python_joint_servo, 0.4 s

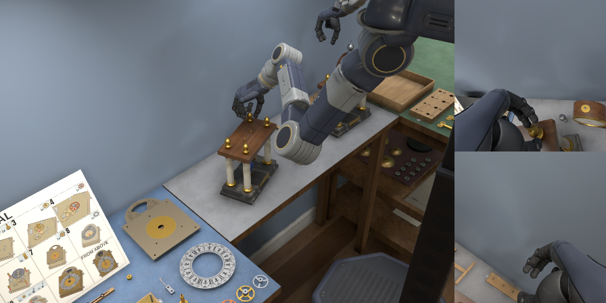R joints 75 85 -106 120 42 -62 70, 444 -281 1133, 0 -1 -100, 98 -18 1, 28, tips 15 25 125, 24 68 125, 6 68 125, -10 40 66, -21 39 59. L joints 31 36 -77 95 0 -93 75, 501 121 1038, 0 0 -100, -88 -47 0, 21, tips 14 -29 124, 24 -65 125, 7 -65 125, -10 -40 66, -21 -39 60. Torso joints 794. Base. Camera -210 1108 1889, 49 -60 -63, -80 -59 -7
right.servo_j([1.306, 1.483, -1.849, 2.097, 0.729, -1.083, 1.222])
right.gripper.move(0.028)
right.move_thumb(0.015, 0.025, 0.125)
right.move_index(0.024, 0.068, 0.125)
right.move_middle(0.006, 0.068, 0.125)
right.move_ring(-0.010, 0.040, 0.066)
right.move_little(-0.021, 0.039, 0.059)
left.servo_j([0.541, 0.632, -1.347, 1.654, -0.007, -1.618, 1.302])
left.gripper.move(0.021)
left.move_thumb(0.014, -0.029, 0.124)
left.move_index(0.024, -0.065, 0.125)
left.move_middle(0.007, -0.065, 0.125)
left.move_ring(-0.010, -0.040, 0.066)
left.move_little(-0.021, -0.039, 0.060)
torso.move(0.794)
base.move(0.000, 0.000, 0.000)

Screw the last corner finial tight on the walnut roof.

right.move_thumb(0.015, 0.026, 0.125)
left.servo_j([0.577, 0.628, -1.370, 1.670, 0.003, -1.581, 1.249])
left.gripper.move(0.014)
left.move_thumb(0.015, -0.032, 0.124)
left.move_index(0.024, -0.062, 0.125)
left.move_middle(0.007, -0.061, 0.125)
left.move_ring(-0.010, -0.040, 0.065)
left.move_little(-0.021, -0.039, 0.059)
